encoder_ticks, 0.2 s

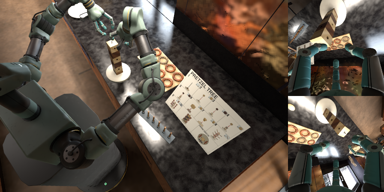R joints 100 10 -59 75 -121 108 132, 557 80 1311, 17 55 -82, 9 82 56, 75, tips 0 -28 147, 47 27 147, -47 27 147. L joints 99 45 -66 76 -121 120 75, 592 269 1249, 23 -36 -90, 22 92 -32, 54, tips 0 35 147, 30 -17 147, -30 -18 147. Torso joints 445. Base. Camera 130 -457 1888, 37 33 -87, 68 -74 1
3189,2160,1379,2896,676,3281,3551,75,0,-28,147,47,27,147,-47,27,147,3174,2558,1293,2915,668,3414,2897,54,0,35,147,30,-17,147,-30,-18,147,445,0,0,2048

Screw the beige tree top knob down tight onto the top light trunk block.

3160,2269,1454,2970,727,3245,3471,75,0,-28,147,47,27,147,-47,27,147,3215,2467,1269,2900,634,3458,3018,55,0,36,147,30,-18,147,-31,-18,147,445,0,0,2048
